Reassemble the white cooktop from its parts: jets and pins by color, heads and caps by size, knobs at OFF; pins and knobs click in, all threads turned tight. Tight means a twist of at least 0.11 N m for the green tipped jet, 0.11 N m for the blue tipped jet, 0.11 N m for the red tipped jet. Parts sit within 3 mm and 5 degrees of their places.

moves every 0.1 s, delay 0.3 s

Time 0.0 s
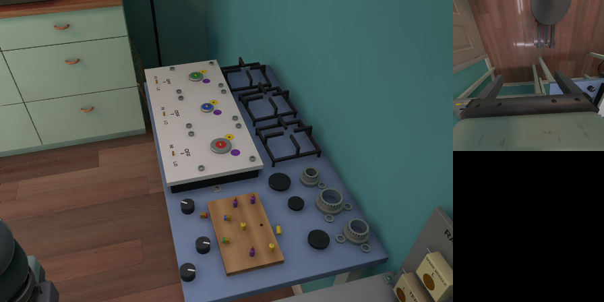C543 R433644309500600500475500597110e352572347

hold
B503500500
B512500500
B525500500
B537500500
B546500500
B553500500
B559500500
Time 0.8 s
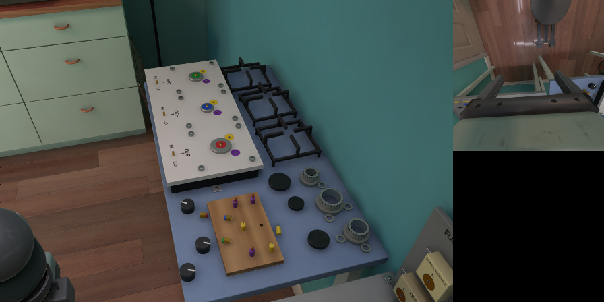C543 R445644312500600500475500597110e361572350

B562500500
B563500500
B561500500
B557500500
B550500500
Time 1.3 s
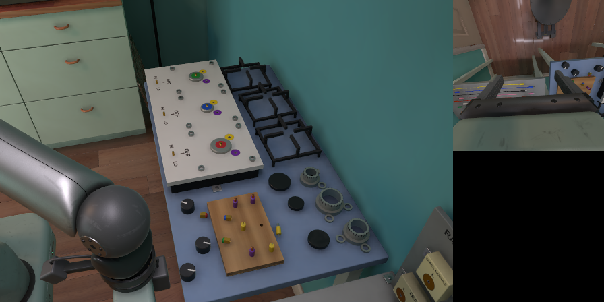C543 R474644320500600500475500597110e393572358

B542500500
B532500500
B520500500
hold
B499500505
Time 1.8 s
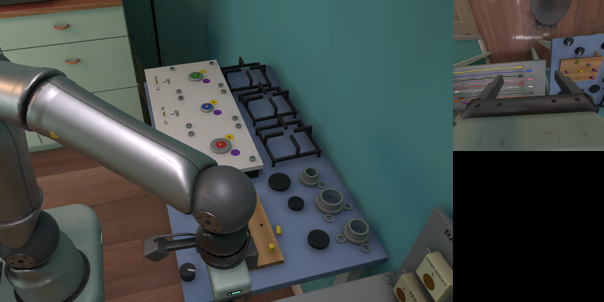C543 R500644326500600500475500597110e419572364

B498500514
B500500524
B501500535
B501500545
B500500553
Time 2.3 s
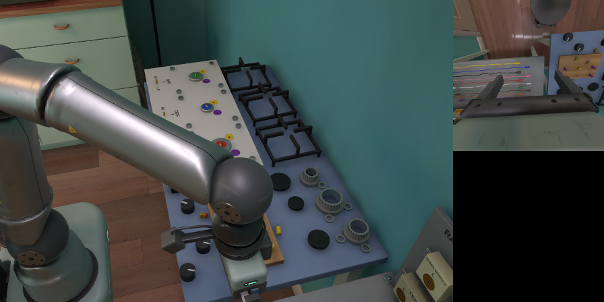C543 R503644332500600500470500595110e420572366

B500500561
B500500567
B501499571
B500499574
B500500577
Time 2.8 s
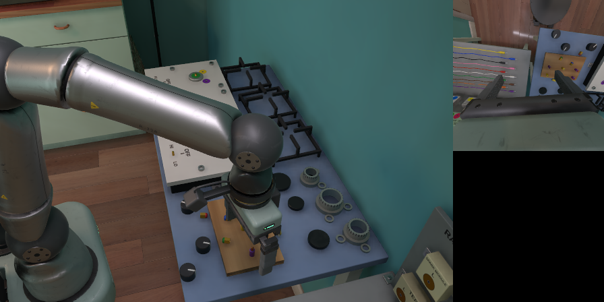C543 R508644355500600500451500587110e420572372

B500501576
B500500574
B500500570
B500500565
B500500559
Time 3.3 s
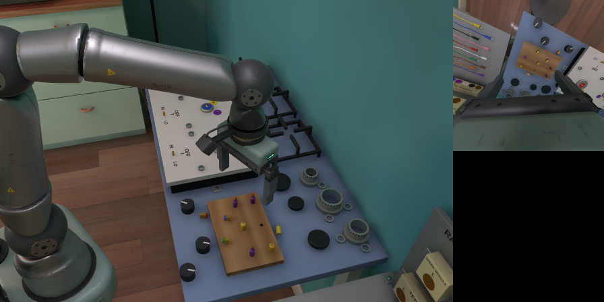C543 R506644389500600500428500569110e417572379

B500500552
B500500543
B500500533
B500500522
B500500512
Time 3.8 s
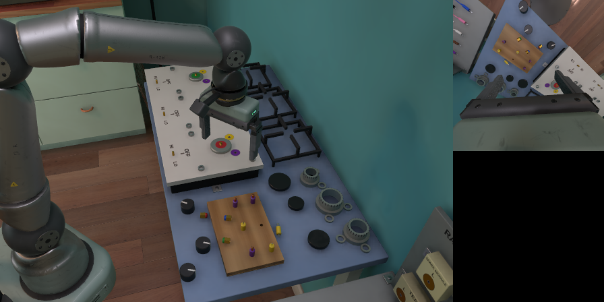C543 R498644413500600500415500552110e413572384

hold
hold
hold
hold
hold
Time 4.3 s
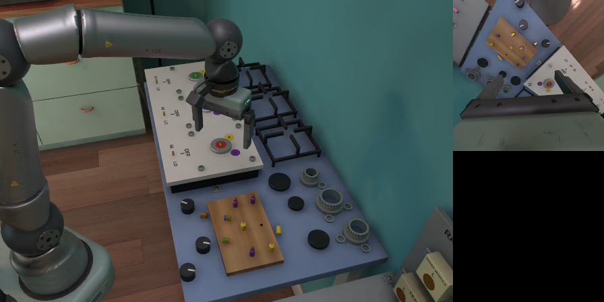C543 R496644417500600500412500548110e413572384

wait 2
R500501500
Re501495501
Re501490502
Re502487502
Re502486502
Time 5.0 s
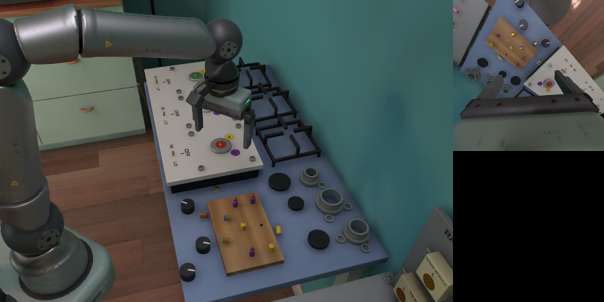C543 R496644417500600500412500548110e413571384

Re503484503
Re503482504
Re504481504
Re504482505
Re504483505
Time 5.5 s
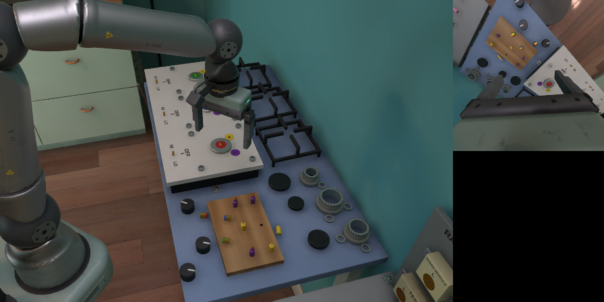C543 R496644417500600500412500548110e414562386

R500500500e504484504
Re504486504
Re503488504
R500499500e502491502
Re501494501
